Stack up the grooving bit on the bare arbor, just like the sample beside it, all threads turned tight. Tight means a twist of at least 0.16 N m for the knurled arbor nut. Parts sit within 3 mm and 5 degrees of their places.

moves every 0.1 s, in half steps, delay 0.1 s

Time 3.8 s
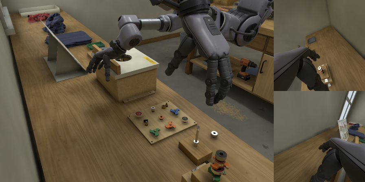C532 R456606460469589466421496562096t515488623i526605624m505606625r484606622l460602603e553561515 L529555350477597500434484573096t515512623i526395624m505394625r484394622l460398603e575545415

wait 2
Lr501511501l500502501
Lr504542494l505524507
Lr505563467l511553495
Lr504552447l512561467
Lr501525456l508540453
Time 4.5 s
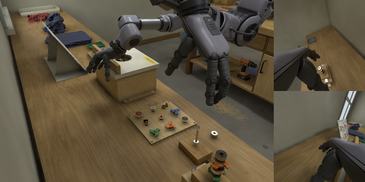C532 R456606460469589466421496562096t515488623i526605624m505606625r484606622l460602603e553561515 L529555350477597500434484573096t515512623i526395624m505394625r488448604l469437607e575545415

Lr500505478l502512464
Lr500501493l499499484
Lr500500495l500499494
R495492496501496502500 L509506504496506500500t500497501i500503501m500504500r500499496
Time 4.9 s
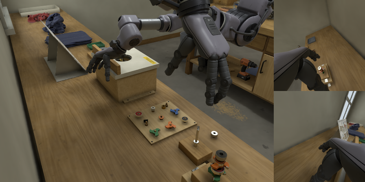C532 R456606460469589466421496562096t515488623i526605624m505606625r484606622l460602603e553561515 L529555350477597500434484573096t515512623i526395624m505394625r489461570l473462562e575545415

R489482488505492504500 L526516511491518500500t500493501i499507501m500507500
R480464476508484511500 L544532517486530499500t500490501i499510501m500510500l500500499
R470442462514476517500 L554542521481538499500t500489501i499511500m500511500
R463428456519472522500 L563556525478542498500t500489500i499510500m500511500
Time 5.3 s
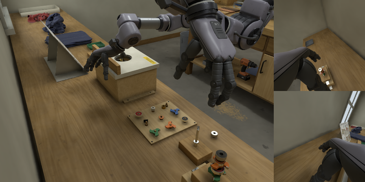C532 R452600456467589468417489554096t515488623i526605624m505606625r484606622l460602603e552560512 L535560352477597496447491584086t515504624i525404626m505402625r489460566l473462560e587554424

R463426456520472524500 L571566525478544496500t500489500i499510500m500511500
R466424459521472525500 L572576527479544495500t500493500i500502500m500503500r500500499
R470422462521474525500 L569580526479544495500t501475498i499512499m500512498r500500497l500500498
R469418464521476525500 L563584523477542495500t500499500i500501500m500502500r500500499l500501500
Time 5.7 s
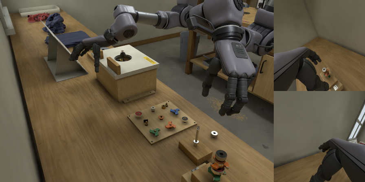C532 R444584447458587473411467532096t515488623i526605624m505606625r484606622l460602603e549557507 L550574357478597488477506597065t515492625i524413626m505412625r489460566l473462560e615563439

R473422467521478527500 L558586523477542495500t500494500i500503500m500505500l500501500
R476430472520482524500 L554586521478542494500t499510500i500497500m500497501r500500502l500500501
R483444477517488518500 L552586517480542493500r500500501
R491464487509494513500 L543578516479542491500
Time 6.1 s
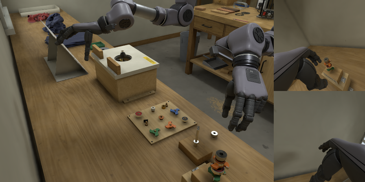C532 R438568441447582479416448512096t515488623i526605624m505606625r484606622l460602603e546555502 L563593362478595479509523597056t515487624i524416626m505417625r489460566l473463559e642561447

R497484495 L538568516478542489500t500502500
L527552513482538492500
R498500501500500500500 L518538508485532492500
L511524503490520494500
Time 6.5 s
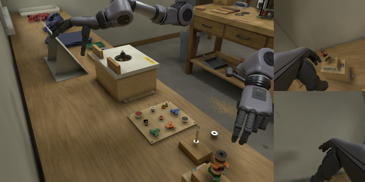C532 R437564440443580481418444509096t515488623i526605624m505606625r484606622l460602603e546555502 L570606365478593472539535585060t515491624i524416625m505415625r489460566l473462559e657557445

L505510502496508497500
hold
hold
hold
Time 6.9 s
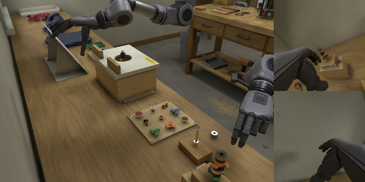C532 R437564440443580481418444509096t515488623i526605624m505606625r484606622l460602603e546555502 L571608365478593470545537581060t515491624i524416625m505415625r489460566l473462559e658556444

B500496500
B500485500
R498500501 B500470500
R497500504 B500457500
B500448500
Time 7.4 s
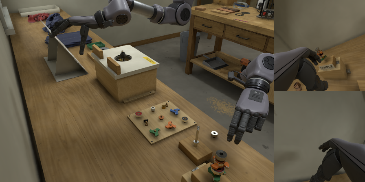C532 R433564447443580481418444509096t515488623i526605624m505606625r484606622l460602603e540555512 L567607372478593470545537581060t515491624i524416625m505415625r489460566l473462559e652556454

B500442500
B500440500
B500442500
B500449500
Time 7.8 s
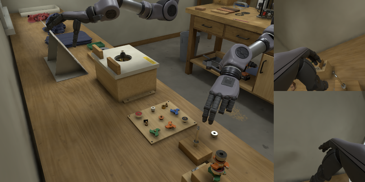C532 R420564469443580481418444509096t515488623i526605624m505606625r484606622l460602603e527555534 L554608394478593470545537581060t515491624i524416625m505415625r489460566l473462559e639556476

L501500497 B500459500
B500472500
B500486500
hold
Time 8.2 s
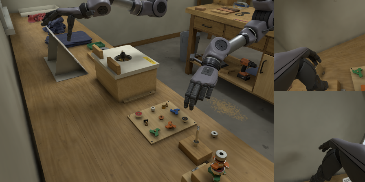C532 R411564483443580481418444509096t515488623i526605624m505606625r484606622l460602603e520555545 L545608408478593470545537581060t515491624i524416625m505415625r489460566l473462559e633557488

hold
hold
hold
hold
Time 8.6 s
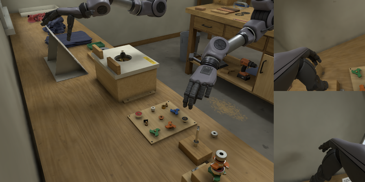C532 R412564483443580481418444509096t515488623i526605624m505606625r484606622l460602603e521555545 L546608408478593470545537581060t515491624i524416625m505415625r489460566l473462559e633557487

hold
L483510502503504496500
L467522506505508493500
L450532509509512491500
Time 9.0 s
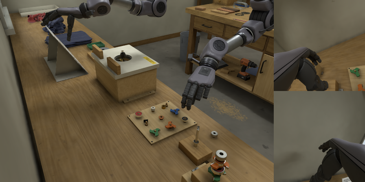C532 R412564483443580481418444509096t515488623i526605624m505606625r484606622l460602603e521555545 L542610408479594472548534581060t515491624i524416625m505415625r489460566l473462559e629558488

L439540510509514488500
L427546512509516488500
L423550512511516487500
L424558511511516487500
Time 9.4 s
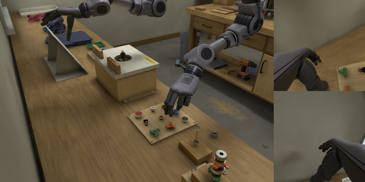C532 R412564483443580481418444509096t515488623i526605624m505606625r484606622l460602603e521555545 L527620411485597482560523577060t515491624i524416625m505415625r489460566l473462559e611562487

L435562510510516490500
L454562507512516489500
L471558502512516489500
L487542498510512493500
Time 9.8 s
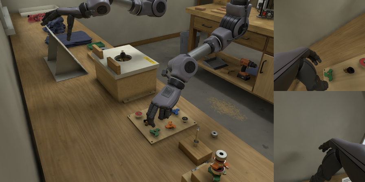C532 R412564483443580481418444509096t515488623i526605624m505606625r484606622l460602603e521555545 L517634413492599491570512570060t515491624i524416625m505415625r489460566l473462559e598563482

L497530499508510493500
L500514500
L500504500502502499500
L500500500
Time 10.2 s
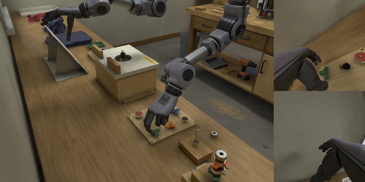C532 R412564483443580481418444509096t515488623i526605624m505606625r484606622l460602603e521555545 L516638413495600495574507567060t515491624i524416625m505415625r489460566l473462559e596563479

hold
hold
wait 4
L502502499
hold
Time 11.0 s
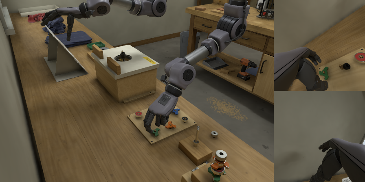C532 R412564483443580481418444509096t515488623i526605624m505606625r484606622l460602603e521555545 L516637413495600496574507567060t515491624i524416625m505415625r489460566l473462559e596563479

hold
hold
L497510499503498496500t500496500i500504500m500503500
L497520499504498495500t500495500i500505500m500505500
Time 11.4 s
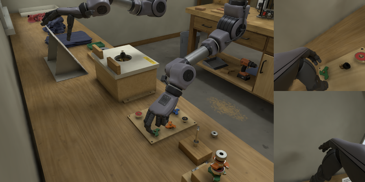C532 R412564483443580481418444509096t515488623i526605624m505606625r484606622l460602603e521555545 L517639413496600496573506568059t515490624i524416625m505416625r489460566l473462559e595563479

L496522497504498495500t500495500m500505500
L498522496505498493500t500496500i500505500m500505500
L499520498t500496500i500505500m500505500
L499516498t500496500i500505500m500505500
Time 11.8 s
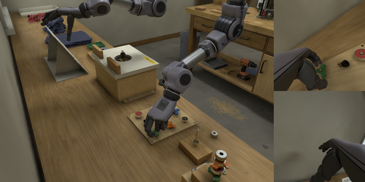C532 R412564483443580481418444509096t515488623i526605624m505606625r484606622l460602603e521555545 L516643412500600499573501569047t515485624i523423625m505422625r489460566l473462559e591563476

L503510501502500499500t500496500i500505500m500505500
L500502500t500496500i500505500m500505500
Lt500496500i500505500m500505500
Lt500496500i500505500m500505500
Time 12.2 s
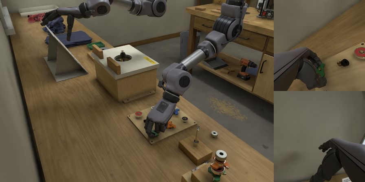C532 R412564483443580481418444509096t515488623i526605624m505606625r484606622l460602603e521555545 L516645412500600500573500569037t515480624i523429625m505428625r489460566l473462559e591563475

Lt500501500i500505500m500505500
Lt500497499i500502499m500502499
Lt501490498i500504499m500503498r500500498l500500498
Lt501483496i500506498m500505497r500500497
Lt501484497i499507499m500506498l500500497
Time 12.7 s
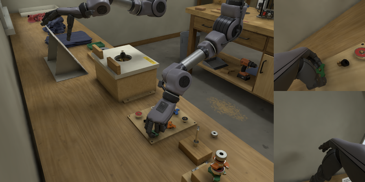C532 R412564483443580481418444509096t515488623i526605624m505606625r484606622l460602603e521555545 L516645413500600500573500569034t515479624i523430625m505430625r489460564l473462558e591563475

Lt501484497i499508498m500507498r500500497
L500498500r500500497l500500498
L500490500t502485497i499509498l500500498
L500476500500498500500r500500497l500500498
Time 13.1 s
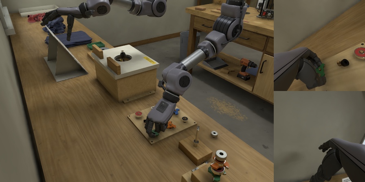C532 R412564483443580481418444509096t515488623i526605624m505606625r484606622l460602603e521555545 L516644413500600500573500569033t515478624i523430625m505430625r489460561l473462556e591563476

L501458497500490500500
L507442496500482500500r500499497l500499498
L518426488500474500500
L531420481500468500500
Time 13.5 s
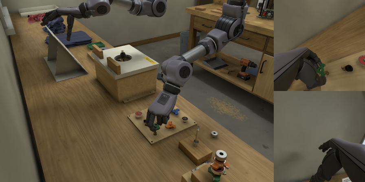C532 R412564483443580481418444509096t515488623i526605624m505606625r484606622l460602603e520555545 L518632411500600500564500577033t515478624i523430625m505431625r488459558l473462553e595563479

L544420472499464498500r500499498l500499498
L554428466499464498500
L563444457500464500500
L572466452500464500500
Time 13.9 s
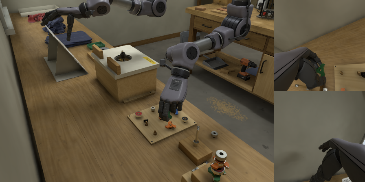C532 R412564483444580481418444509096t515488623i526605624m505606625r484606622l460602603e520555545 L529616404500600500541500591033t515478624i523430625m505431625r488458556l472461551e603563478

L577484449499466498500
L578496451499466498500
L569502456500470500500
L553504467500478500500
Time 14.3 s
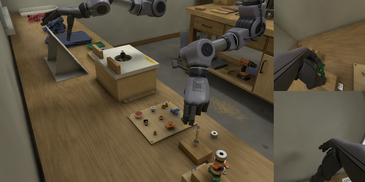C532 R412564483444580481418444509096t515488623i526605624m505606625r484606622l460602603e520555545 L546615394499600500517500599033t515478624i523430625m505431625r488458556l472461551e614562470

L532508480501488497500
L516512491
L505510497
hold
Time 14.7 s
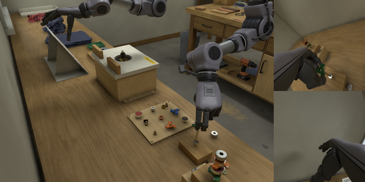C532 R412564483443580481418444509096t515488623i526605624m505606625r484606622l460602603e520555545 L550617391501600500511500599033t515478624i523430625m505431625r488458556l472461551e617561467

hold
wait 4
L500502500
L500504500
L502508499499498503500
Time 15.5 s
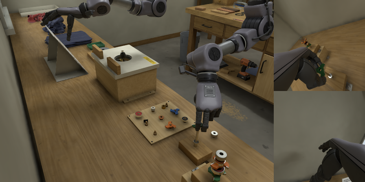C532 R412564483443580481418444509096t515488623i526605624m505606625r484606622l460602603e521555545 L550617391501600500512500599033t515478624i523430625m505431625r488458556l472461551e616561467

L502510499
L502510499500500500500
L498508501
L500508500
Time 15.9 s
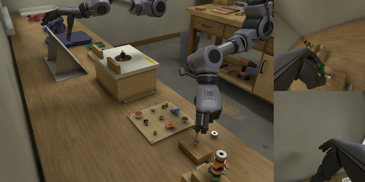C532 R412564483443580481418444509096t515488623i526605624m505606625r484606622l460602603e521555545 L550619391500600500511500599033t515478624i523430625m505431625r488458556l472461551e616561467

hold
hold
hold
L500514500
L500530500
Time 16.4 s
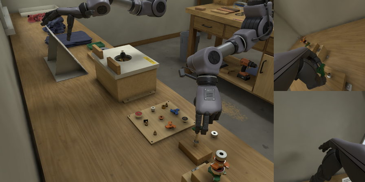C532 R412564483443580481418444509096t515488623i526605624m505606625r484606622l460602603e521555545 L550620391500600500511500599033t515478624i522431625m505431625r488458556l472461551e616561467

L500544500
L501548502
L501544502
L500538500
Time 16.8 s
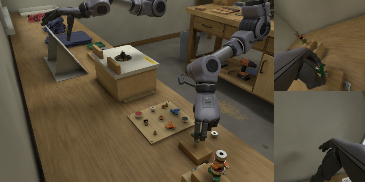C532 R412564483443580481418444509096t515488623i526605624m505606625r484606622l460602603e521555545 L550629391500600500511500599033t515478624i523430625m505431625r488458556l472461551e613562468

L500530500
L500520500
hold
hold
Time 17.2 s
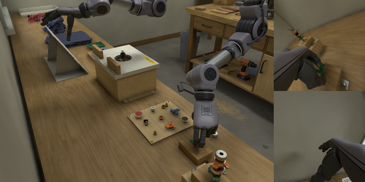C532 R412564483443580481418444509096t515488623i526605624m505606625r484606622l460602603e521555545 L550635391500600500511500599033t515478624i522430625m505431625r488458556l472461551e611562468

hold
Lt500489498i500506499m500504499r500499500l500499500
L500498500t500496500i500502500m500502500
Lt500501500i500499500m500499500r500501500l500501500
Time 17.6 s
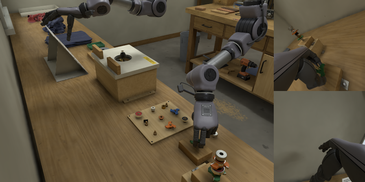C532 R412564483443580481418444509096t515488623i526605624m505606625r484606622l460602603e521555545 L550635391500600500511500599034t515479624i523430625m505430625r488457556l472460551e611562468

L502496499r500501500l500501500
L502486499i500499500
L500474500t500501500i500499500m500499500
L500460500t500503500i500497500m500497500
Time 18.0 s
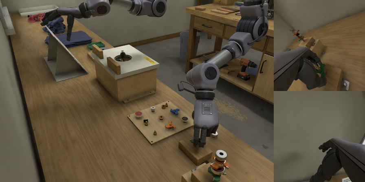C532 R412564483443580481418444509096t515488623i526605624m505606625r484606622l460602603e521555545 L550632391500600500511500599037t515481624i523428626m505429625r488458556l473461551e612562468

L500446500500502500500t500504500i500496500m500496500
L500428500499516503500t500502500i500496500m500496500r500501504l500501503
L499420507497532504500m500497500r500501505l500501505
L493440533497546506500r500501508l500502505
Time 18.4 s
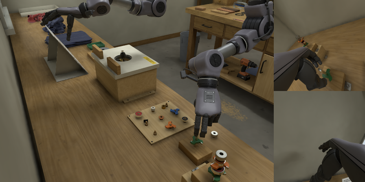C532 R412564483444580481418444509096t515488623i526605624m505606625r484606622l460602603e520555545 L550617391498600499523502597044t515483624i523424626m505425625r488459559l473462554e620560467

L484470563497558506500l500501505
L480500581495560507500r500500505
L479514587493562508500
L479520587493562508500
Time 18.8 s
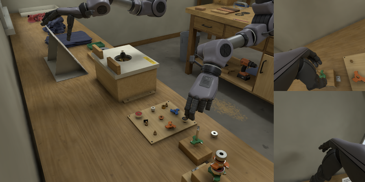C532 R412564483444580481418444509096t515488623i526605624m505606625r484606622l460602603e520555545 L546615407492600497562507578045t515483624i523424626m505424625r489460565l473463559e630558476

L477522588493562508500l500500501
L477522588491562509500
L479522587490562507500
L480522588489562506500
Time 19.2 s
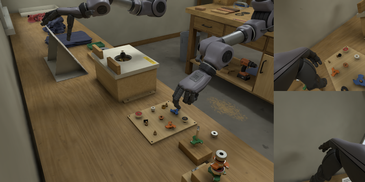C532 R412564483443580481418444509096t515488623i526605624m505606625r484606622l460602603e521555545 L541619426485599494590516541045t515483624i523424626m505424625r489459566l473463559e632557486

L477522588489560506500
L477522588488560507500
L479524587488560507500
L478532585485562506500
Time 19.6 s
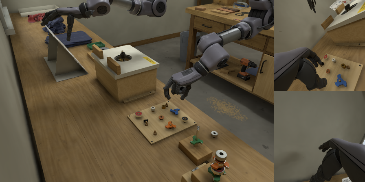C532 R412564483443580481418444509096t515488623i526605624m505606625r484606622l460602603e521555545 L536623444478597492598521496044t515483624i523424626m505424625r489459566l473463560e631557492

L476540577484562504500
L476548552484560504500
L482552530484560504500
L488542511486550503500
